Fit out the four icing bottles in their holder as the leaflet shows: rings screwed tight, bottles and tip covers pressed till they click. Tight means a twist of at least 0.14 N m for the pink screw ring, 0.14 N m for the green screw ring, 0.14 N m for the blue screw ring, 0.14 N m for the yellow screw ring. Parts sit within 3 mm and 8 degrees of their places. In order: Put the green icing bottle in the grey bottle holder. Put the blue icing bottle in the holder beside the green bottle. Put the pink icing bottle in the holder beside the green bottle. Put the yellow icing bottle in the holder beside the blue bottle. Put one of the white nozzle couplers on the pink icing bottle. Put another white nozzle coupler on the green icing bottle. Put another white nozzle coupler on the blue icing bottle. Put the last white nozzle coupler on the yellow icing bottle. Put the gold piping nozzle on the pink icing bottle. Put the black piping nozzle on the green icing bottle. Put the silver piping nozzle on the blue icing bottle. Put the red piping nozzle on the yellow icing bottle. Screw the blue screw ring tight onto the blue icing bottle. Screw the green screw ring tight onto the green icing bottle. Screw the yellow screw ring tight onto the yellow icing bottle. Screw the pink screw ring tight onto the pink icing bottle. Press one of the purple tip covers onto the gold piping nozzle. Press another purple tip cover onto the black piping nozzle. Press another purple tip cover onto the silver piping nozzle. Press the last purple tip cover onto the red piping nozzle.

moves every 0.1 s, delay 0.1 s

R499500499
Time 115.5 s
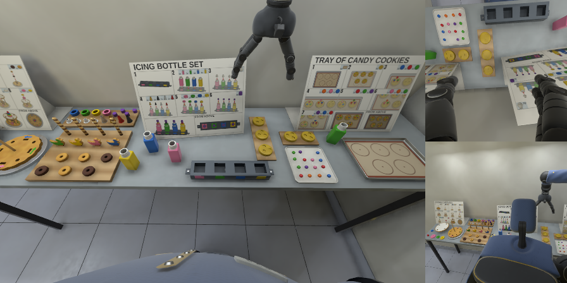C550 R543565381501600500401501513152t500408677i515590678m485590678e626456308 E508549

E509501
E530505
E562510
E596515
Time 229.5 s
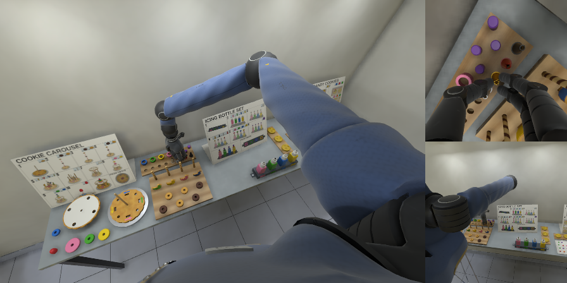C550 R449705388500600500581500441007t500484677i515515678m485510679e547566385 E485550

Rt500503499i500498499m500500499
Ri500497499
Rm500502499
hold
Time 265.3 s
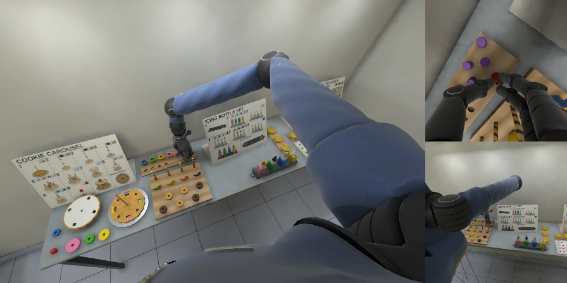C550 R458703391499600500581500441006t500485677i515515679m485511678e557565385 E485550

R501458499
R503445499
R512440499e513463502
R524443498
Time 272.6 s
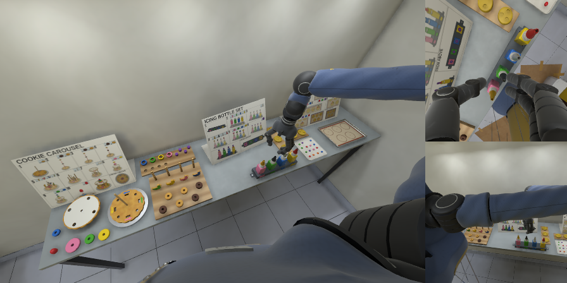C550 R578667382500600500570500428040t500468677i515530678m485531678e667542334 E485550

R435498492499514501500
R436500493500514501500
R436501493500515501500
R436502494500515501500e442502546
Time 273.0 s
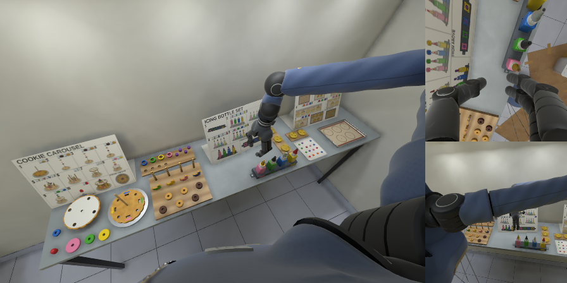C550 R548668378499600500551500414040t500468677i515530678m485531678e649542354 E485550

R435502495500515501500
R436503496500514501500
R437504496500514501500
R437505498500514501500e438509533
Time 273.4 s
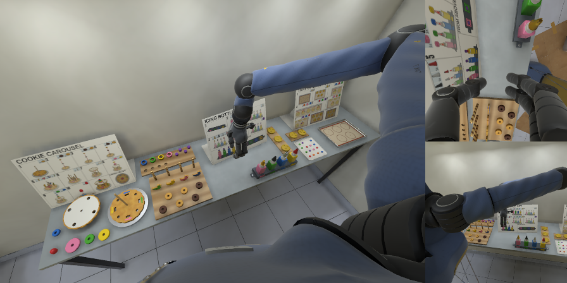C550 R521669377499600500531500405040t500468677i515530678m485531678e625544370 E485550

R436505499500515501500e435509530
R437505499500515501500e435510526
R437507498500515501500e434513522
R438506501500514501500
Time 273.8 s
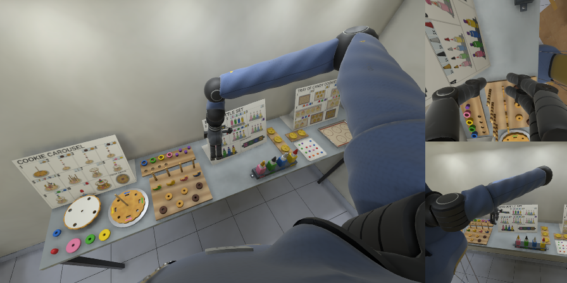C550 R497672376498600500512500401040t500468677i515530678m485531678e598547381 E485550

R437508501500514501500
R437509501501514501500
R439509502501514501500e439517507
R438510502501515501500e437516504
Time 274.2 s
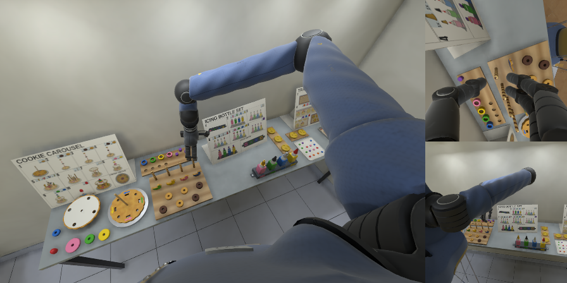C550 R466676377498600500488500401040t500468677i515530678m485531678e572553386 E485550

R439511503501515501500e437517501
R439512503501514501500e437520498
R439512505501514501500e439519495
R439514505501514501500e439518492
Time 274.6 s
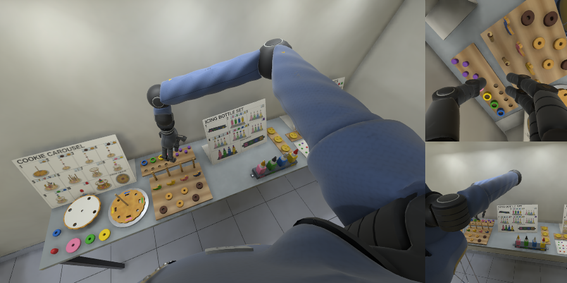C550 R443680378498600500470500405040t500468677i515530678m485531678e546559385 E485550

R440515506501513501500
R441516506501511501500
R442518506502509501500
R446523506502506501500
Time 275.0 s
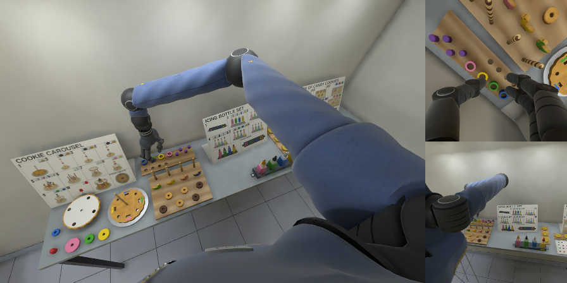C550 R417686380498600500453499412040t500468677i515530678m485531678e520566379 E485550

R452527506502504501500
R469526504
R487520502e479514487
R498510501e490507493
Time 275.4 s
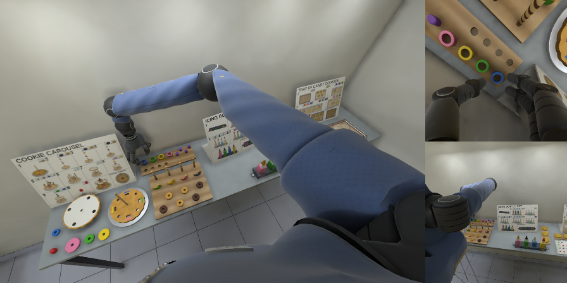C550 R399699382498600501448500414040t500468677i515530678m485530678e505574372 E485550

hold
R503500500
hold
hold
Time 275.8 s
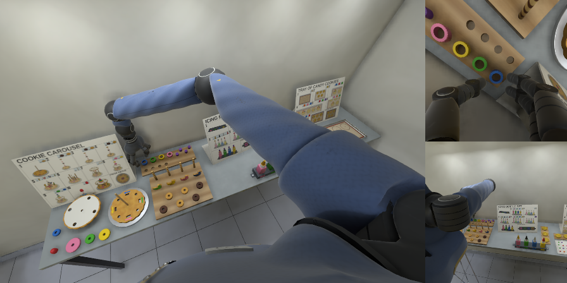C550 R399700382497600502449501414040t500468677i515530678m485530678e504574372 E485550

hold
R503499499
R504500499
hold
hold
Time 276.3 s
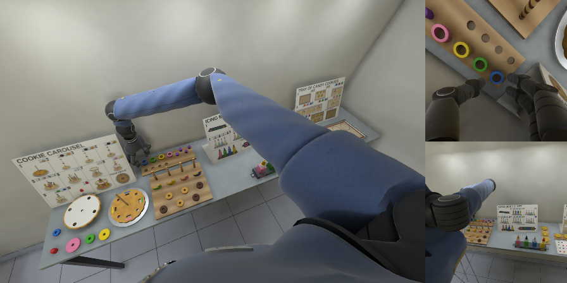C550 R399700382497600502449501414040t500468677i515530678m485530678e505574373 E485550

hold
R502503499
R502508499
R502511499
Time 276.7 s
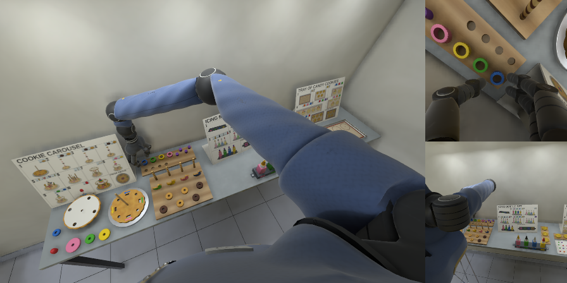C550 R399702382497600502449501414040t500468677i515530678m485530678e505575372 E485550

R501512499
R501511499
R501509499t500505500i500496500m500496500
R501505499500500501500t500506500i500495500m500495500
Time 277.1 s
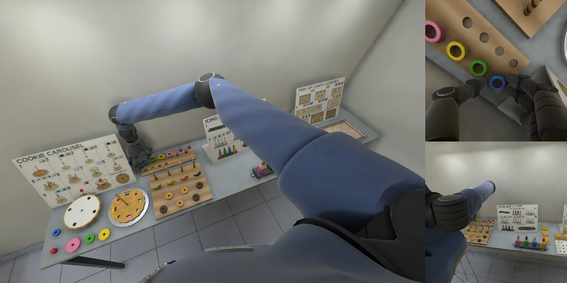C550 R399707382497600502449500414036t500470677i515529678m485529678e504578371 E485550

Rt500506500i500495500
Rt500506500i500495500m500495500
Rt500506500i500495500m500495500
Rt500501500i500495500m500499500
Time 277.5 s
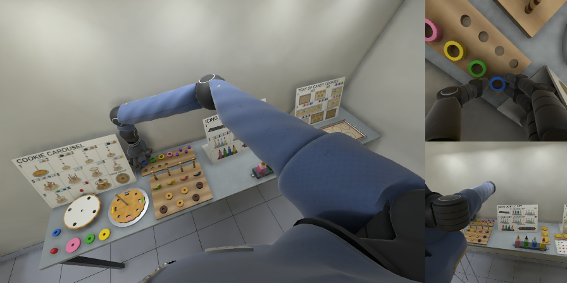C550 R399707382497600502449500414027t500476678i515524678m485525679e505579371 E485550

Rt500503499i500499500m500499500
Rt500506498i500497499m500496499
Rt500509497i500496498m500494498
Rt500507497m500495498
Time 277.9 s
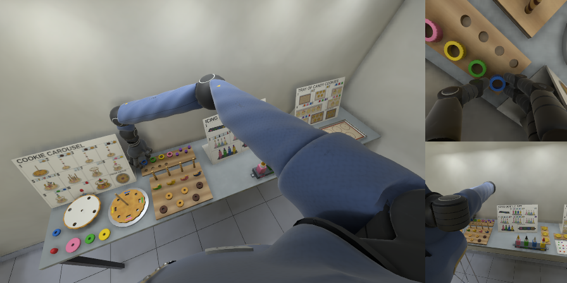C550 R399707382497600502449500414026t500476677i515524678m485525678e505579371 E485550

Ri500495498m500494498
Rt500507498
hold
hold
